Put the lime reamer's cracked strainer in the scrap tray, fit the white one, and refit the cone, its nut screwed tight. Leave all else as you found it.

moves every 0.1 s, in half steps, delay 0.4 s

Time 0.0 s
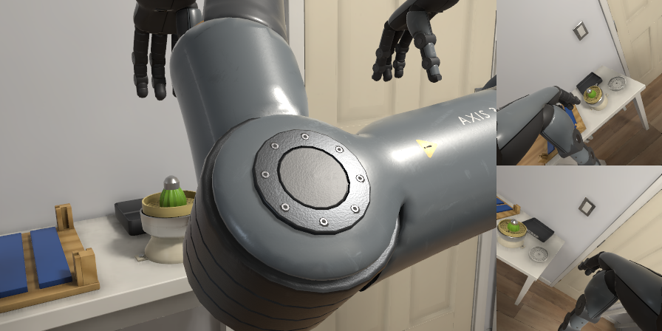C512 R560506439500600500462500592096t517487622i529606624m506607625r482607621e651470453 L475508392500600500538500408096t517513622i529394623m506393625r482393621e501520306

hold
B505500504
B517500513
B532501526
L494504508 B544502537
B553502543
B555502542
B552502540
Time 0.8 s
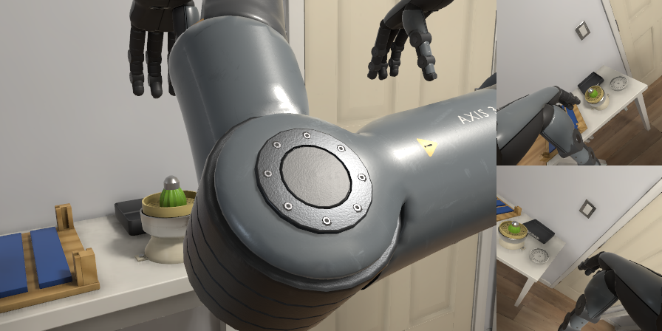C512 R555505442499600500458499591096t517487622i529606624m506607625r482607621e644470460 L472507392499600500542501409096t517513622i529394623m506393625r482393621e500520308

B543501534
B530501523
B513500510
L507496494
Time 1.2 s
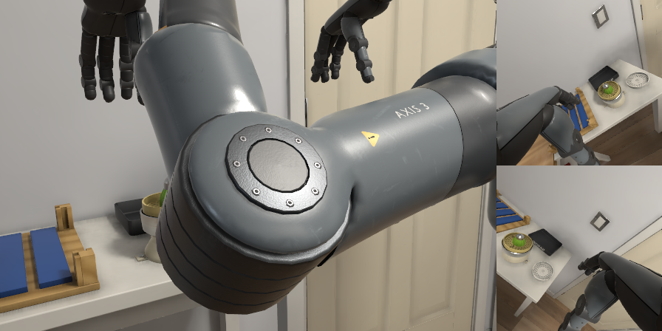C512 R529506456500600500446500584096t517487622i529606623m506607625r482607621e620470483 L454508395500600500554500416096t517513622i529394623m506393625r482393621e496520313

hold
hold
hold
hold
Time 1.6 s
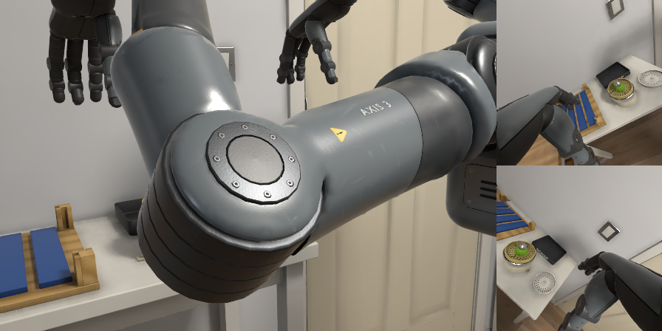C512 R524506458500600500443500582096t517487622i529606623m506607625r482607621e610470490 L451508394500600500557500418096t517513622i529394623m506393625r482393621e495520315

hold
hold
hold
hold
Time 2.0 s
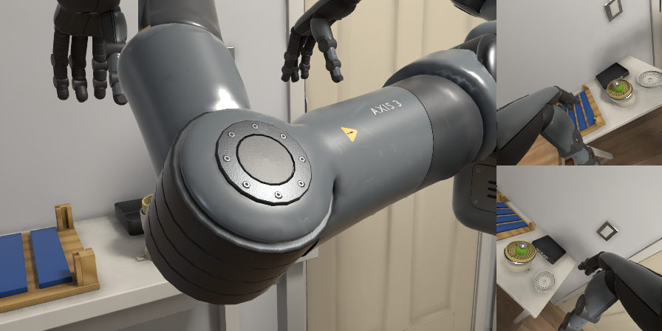C512 R524506458500600500444500583096t517487622i529606623m506607625r482607621e611470490 L451508395500600500557500418096t517513622i529394623m506393625r482393621e495520315

L500504513500514500500t500499500i500501500m500502500r500502500
L504510526500532500500t500493502i499507501m500507500r501507500
L505514537500548500500t500489502i499512501m500512500r501512500
L506518549500560500500t500486501i499514501m500512500r501512500
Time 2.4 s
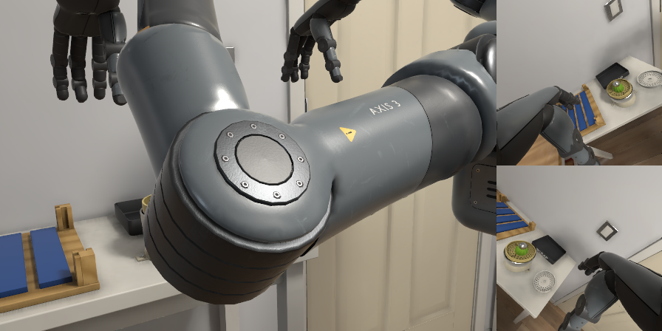C512 R525506458500600500444500583096t517487622i529606623m506607625r482607621e611470490 L452508395500600500556500417096t517513622i529394624m506393625r482393621e495520315

L508520554500568500500t500487500i499512500m500512500r501512500
L507520556500570500500t500490500i499512500m500512500r501512500
L507522556501570498500t500489500i499511500m500512500r501512500
L506522553501568498500t500487500i499512500m500512500r501512500e478438534
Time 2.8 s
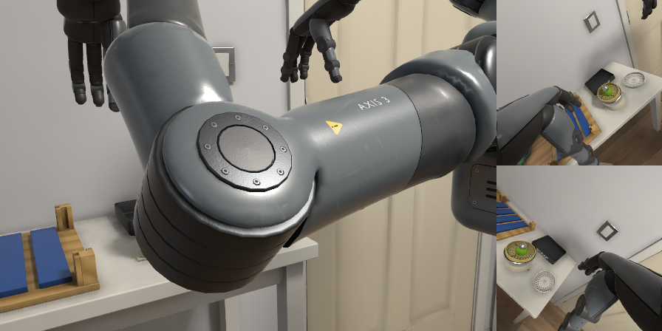C512 R525506458500600500443500582096t517487622i529606623m506607625r482607621e611470490 L453511404500600500519500402076t517499624i528408625m506406625r483406621e492518318

L505516542500554500500t500489500i500505500m500511500r501510500
L504512530500538500500t500493500i500505500m500505500r500505500
L505510527503532499500t500498500i500503500m500504500r500503500e497440521
L504512526503532499500t500498500e499432526
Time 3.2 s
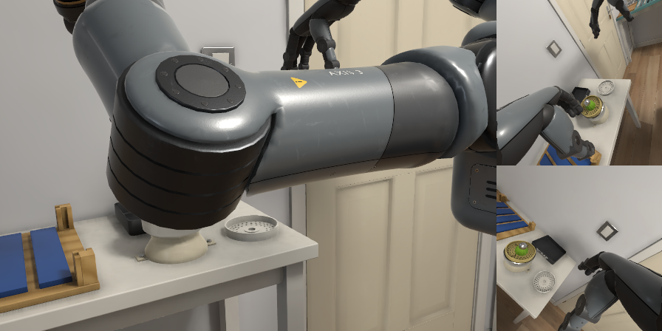C512 R525506458500600500444500583096t517487622i529606623m506607625r482607621e611470490 L454516416500600499468499405047t517485624i526423625m506421625r485421621e486508326

L502510521502528501500t501484497i499510498m500506499e494458528
L499508517502526501500t500494499i500504500m500502500e485498528
L501508518500524500500t500503500i500498500m500499500e474534532
L502508521500524500500t499508501e468550540
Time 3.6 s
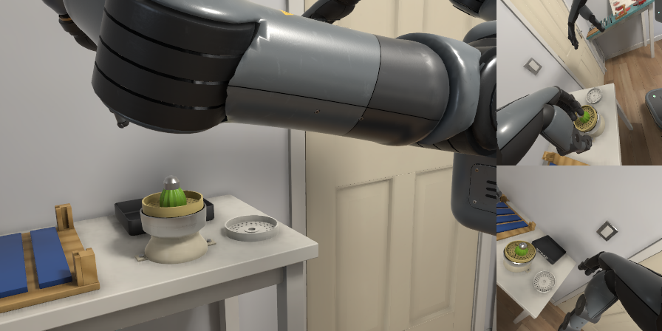C512 R525506458500600500443500582096t517487622i529606623m506607625r482607621e611470490 L455518421500600500448500415038t517481624i526426625m506426625r485425621e485494331

L502510521500524500500e471548544
L503510521500526500500e477538545
L506514531499542502500e473542569
Re500500500 L505520546499560502500e471538597
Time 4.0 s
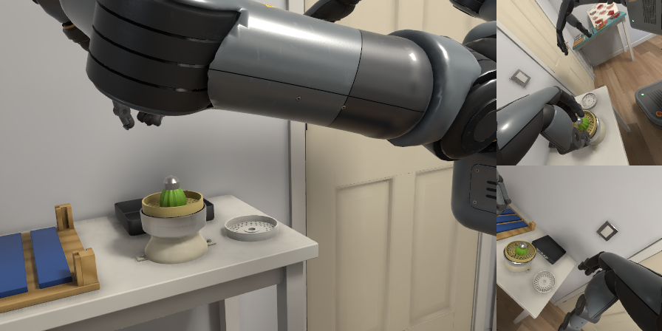C512 R525506458500600500443500582096t517487622i529606623m506607625r482607621e611470490 L455520426500600500431501428035t517479623i526427625m506427624r485426621e480499338

Re500500500 L506526558500570500500e477516608
Re502500501 L508528559500572500500e486494602
L508526550500564500500e495466583
L508524541500558500500e501442569
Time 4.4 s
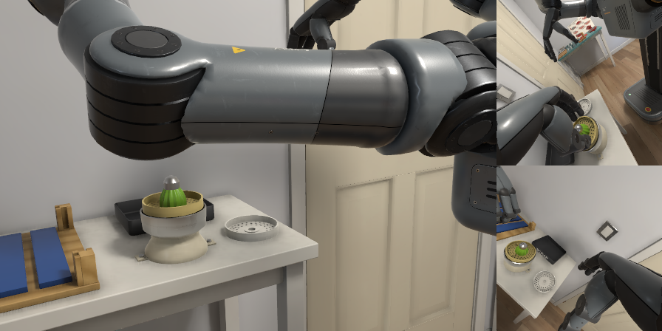C512 R525506457500600500443500582096t517487622i529606623m506607625r482607621e611470490 L456523432500600500413500451037t517480623i526426624m506427624r485426621e475507353

L506524536500554500500e509432561
L505528537502554501500e516430567
L505532537502556501500e524430573
L503534532500552500500e529444571
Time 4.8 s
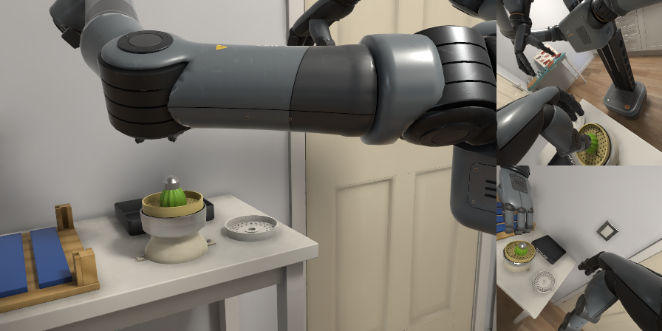C512 R525506458500600500444500583096t517487622i529606623m506607625r482607621e611470490 L458530444501600500400501504037t517480623i526426624m506427624r485426621e473501373

L503534523499548502500e526462563
L501534512499534502500e516486538
L499532502500516500500e504504515
L497524497
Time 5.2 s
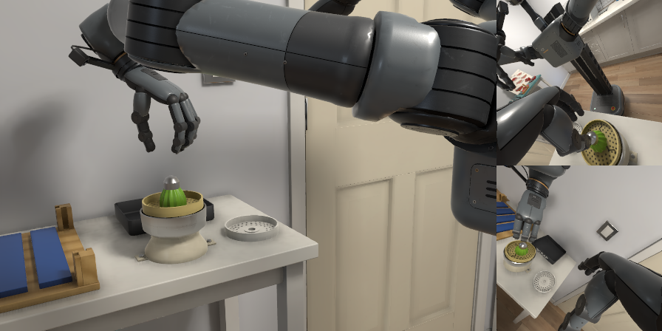C512 R525506458500600500444500583096t517487622i529606623m506607625r482607621e611470490 L459536451501600500408501539037t517480623i526426624m506427624r485426621e478487388

hold
hold
hold
hold
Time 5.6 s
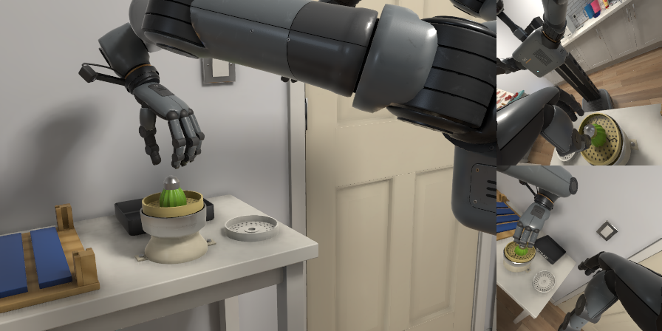C512 R525506458500600500443500582096t517487622i529606623m506607625r482607621e611470490 L459543453501600500415501553037t517480623i526426624m506427624r485426621e480486393

hold
L505514504
L507528508
L506534505
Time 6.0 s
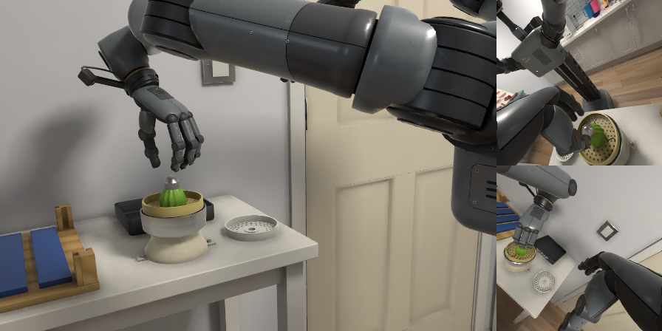C512 R525506458500600500443500582096t517487622i529606623m506607625r482607621e611470490 L459542453501600500415501553037t517480623i526426624m506427624r485426621e480486393

L502534501t500497500i500502500m500503500r500503500
L500526500t500491500i499508500m500508500r501509500
L500518500t500488500i499511500m500512500r501512500
Lt500492500m500507500r501508500
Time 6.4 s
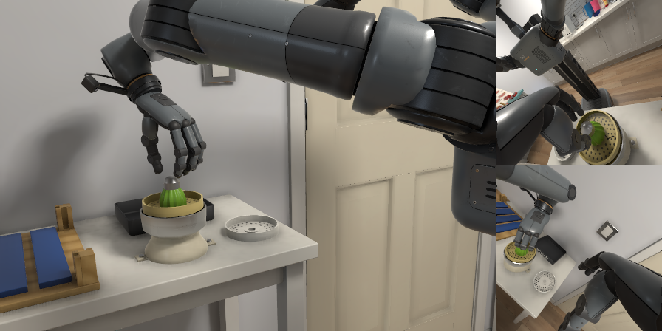C512 R525506458500600500443500582096t517487622i529606623m506607625r482607621e611470490 L460548454501600500415501553036t517480623i526426624m506427624r485426621e480488394

Lt501492497i500504498m500500499r500502500
L500500500t503474490i499514495m500503497
Lt506459478i498523490m500509495
L501500498500498500500t506459477i498525490m500511495
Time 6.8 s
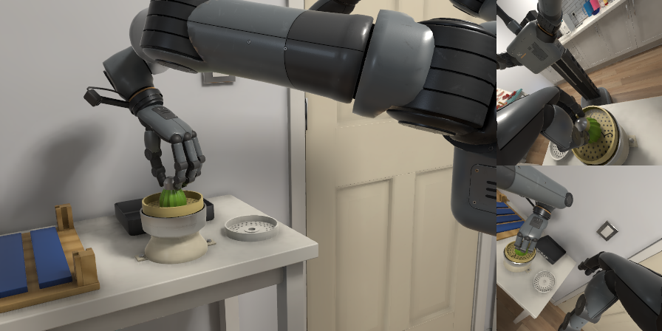C512 R525506458500600500443500583096t517487622i529606623m506607625r482607621e611470490 L460551454501600500415501553021t517472624i525433625m506436625r486437621e479490394

L501500498502482501500t507458477i498528489m500514495r500501500
L502500496501462503500m500515495r500503500e494492475
L502500496499446502500t510459477i498528488
L501500498500432500500t511462480i498524490m500514495
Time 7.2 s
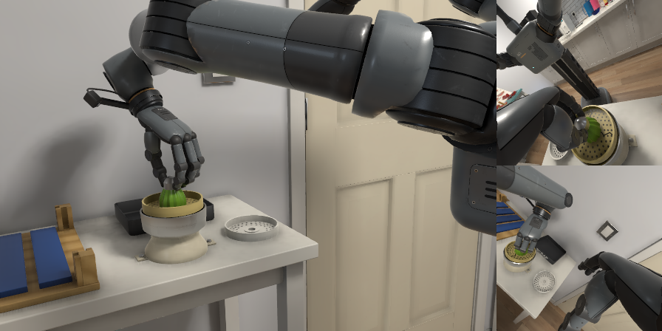C512 R525506458500600500443500583096t517487622i529606623m506607625r482607621e611470490 L460552454501600500414501551018t515468622i525433624m506435623r486436621e479490394

L503500499499412502500t513458476i498526489m500515494e489482429
L503500497499394502500t513458476
L505500498501386503500t513461480i498524491m500514495e498474389
L505502498501386503500t514457476i498526489m500516494
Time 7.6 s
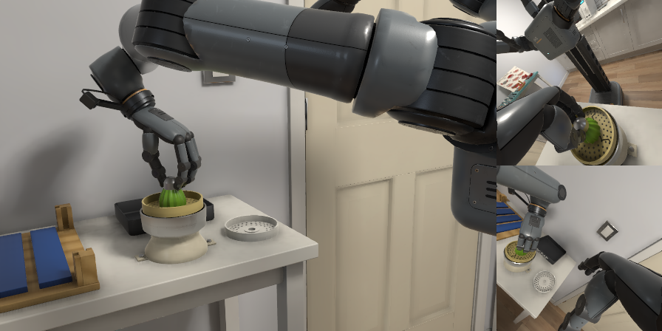C512 R525506458500600500443500582096t517487622i529606623m506607625r482607621e611470490 L459552453501600500402501517017t512468622i525434624m506434624r486439621e477489387

L508502497500390500500e515476395
L507502499500394500500
L509502500497406501500
L509502500497422501500
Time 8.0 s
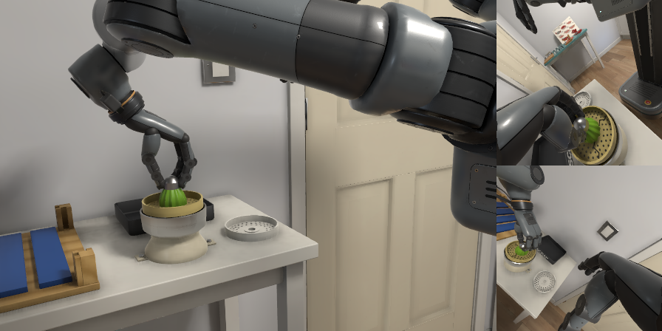C512 R525506457500600500443500582096t517487622i529606623m506607625r482607621e611470490 L459552453500600500420500440018t513469622i525434624m506434624r486439621e477484365

L508504502497428501500
L508504502497428501500
L510502502497428501500t515457475m500516493
L509502504497428501500
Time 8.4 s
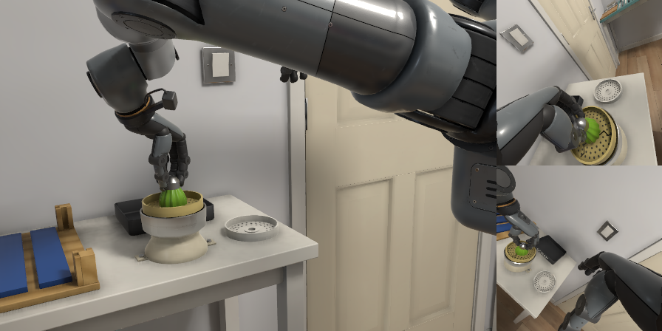C512 R525506458500600500443500582096t517487622i529606623m506607625r482607621e611470490 L459552453501600500485500401018t512468622i525435624m506434624r486439621e481481348

L509504504497426501500
L509504504497418501500
R505500504 L510504507496410500500
L507504508496398500500
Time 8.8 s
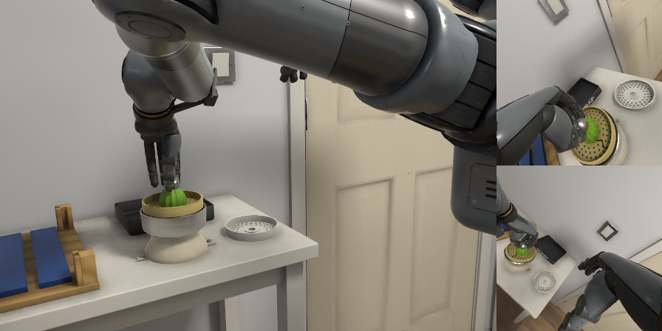C512 R524506457500600500443500582096t517487622i529606623m506607625r482607621e611470490 L460551452501600501538500408018t514468622i525434624m506434624r486439621e483483342

R503500503 L507504508496390500500e482480593
L505504509496386500500e487474611
L503504508496386500500e494478618
L502504510496386498500e502482620
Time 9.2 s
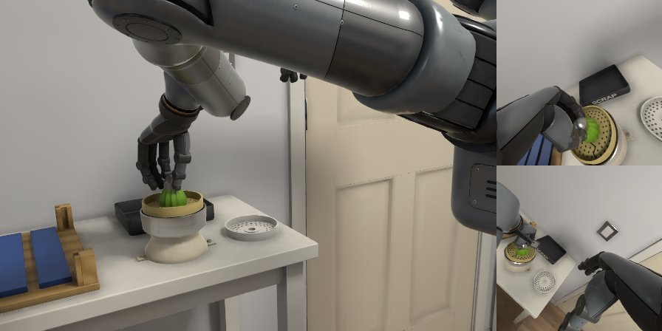C512 R525506457500600500443500582096t517487622i529606623m506607625r482607621e611470490 L460551453501600501584500446018t514468622i525434624m506434624r486439621e480482349

L498504508496384498500t511464482i498523491m500513495e511486615
L497502507496386498500t505485496i499509498m500505499e516496604
R497502503 L498502505496388498500t499500500i500499500m500499500e517502592
L498504505496424498500t499501500m500499500r500498500e516498560
